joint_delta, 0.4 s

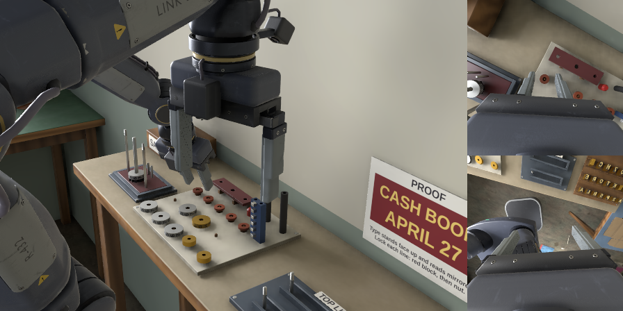R joints -5 -24 1 103 -20 102 3, 232 -306 300, 0 0 -100, 0 -100 0, 110. L joints -30 48 -16 88 -31 32 45, 598 64 32, 42 3 -91, 7 -100 0, 41. Torso joints 489. Camera -198 -657 567, 72 56 -41, 62 -79 0

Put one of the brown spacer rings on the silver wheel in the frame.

L500508497501499491504490
